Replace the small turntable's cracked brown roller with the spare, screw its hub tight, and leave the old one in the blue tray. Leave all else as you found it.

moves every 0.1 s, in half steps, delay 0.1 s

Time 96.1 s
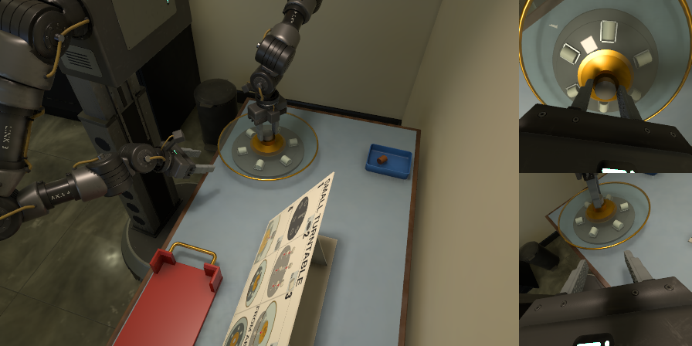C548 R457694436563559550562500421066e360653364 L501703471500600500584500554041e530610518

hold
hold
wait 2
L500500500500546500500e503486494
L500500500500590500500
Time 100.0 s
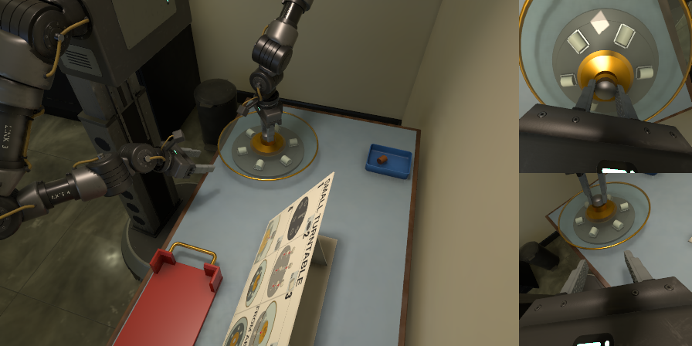C548 R457694436563559550562500421066e360653364 L501703471500600500462500593039e530594508

hold
hold
L499496501
L499484501
L500468503497500500500
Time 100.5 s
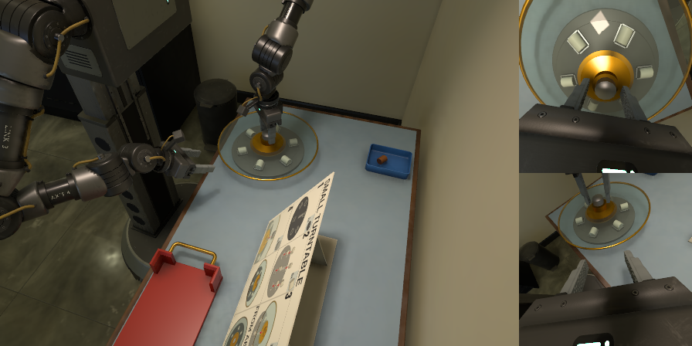C548 R457694436563559550562500421066e360653364 L501703471500600500463500593056e530594508

L500452514490500499500
L498444526482500499500
L498452534473500499500
L498464537466500498500
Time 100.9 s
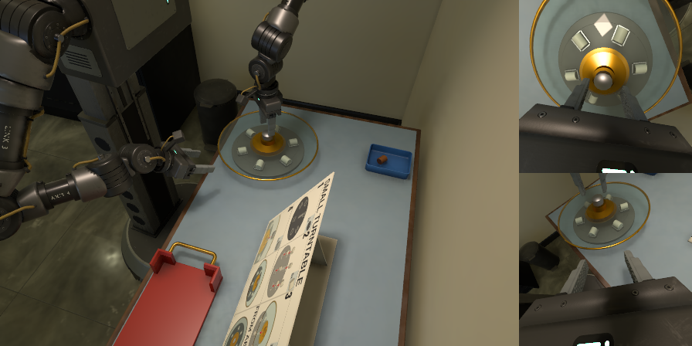C548 R457694436563559550562500421066e360653364 L501693473501600492463508593056e534587519

L498474537463500498500
L495476537463500498500
L495476537463500498500
L497478538465500496500
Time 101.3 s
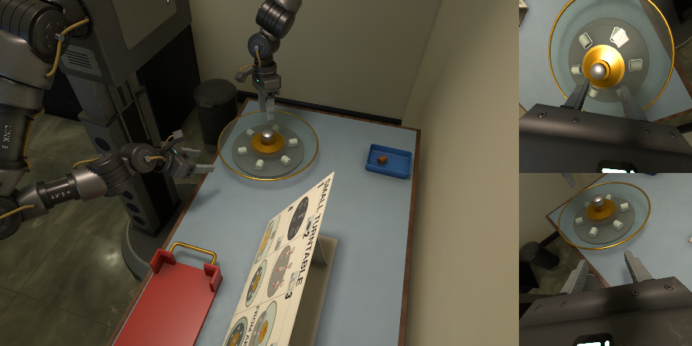C548 R457694436563559550562500421066e360653364 L500688481502595468463530588056e536591546

L496482533469500498500
L498488526477498498500
L500492514487498499500
hold
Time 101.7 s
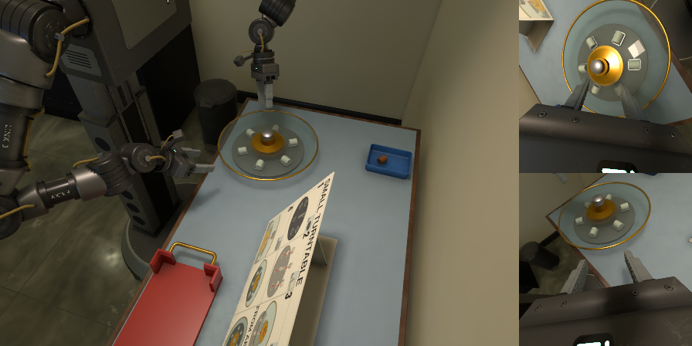C548 R457694436563559550562500421066e360653364 L500684487504587451463547580056e532598569

hold
hold
hold
L499500501
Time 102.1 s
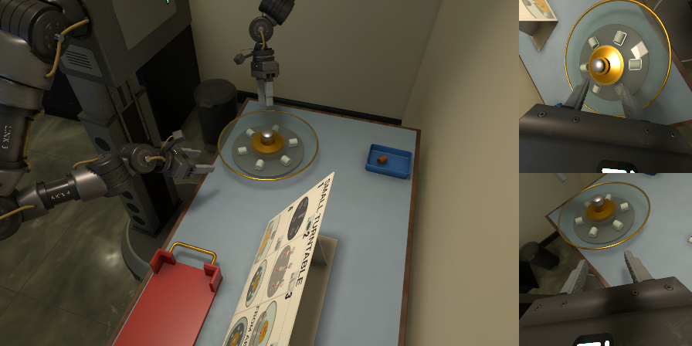C548 R457694436563559550562500421066e360653364 L500684487504587451463547580056e531598570

hold
hold
hold
hold
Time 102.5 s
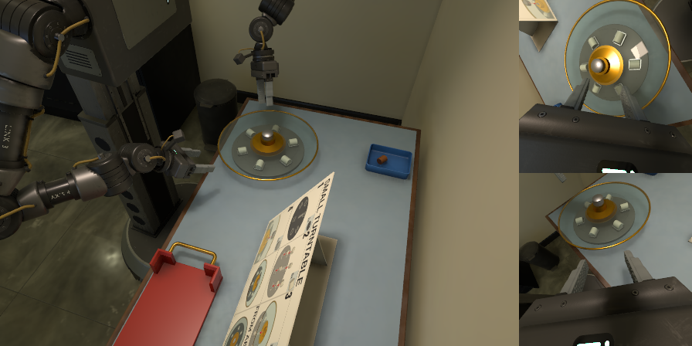C548 R457694436563559550562500421066e360653364 L500684487504587450463547580056e531598570

hold
hold
hold
hold
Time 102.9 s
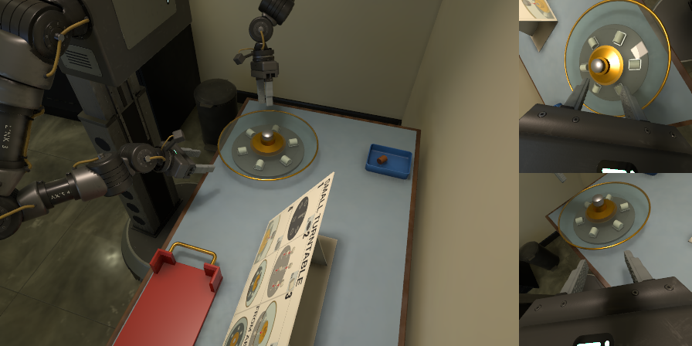C548 R457694436563559550562500421066e360653364 L500684487504587450463547580056e531598570

hold
hold
hold
hold
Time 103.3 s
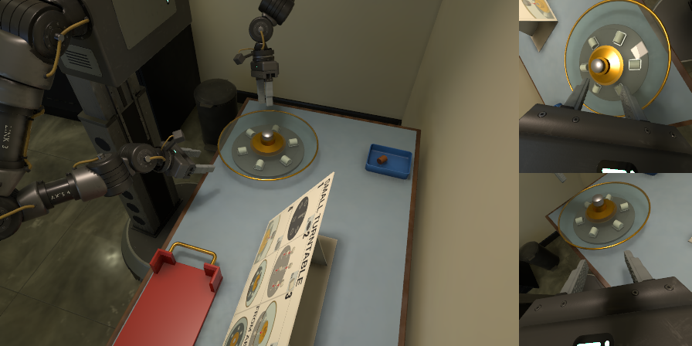C548 R457694436563559550562500421066e360653364 L500684487504587451463547580056e531598570

done
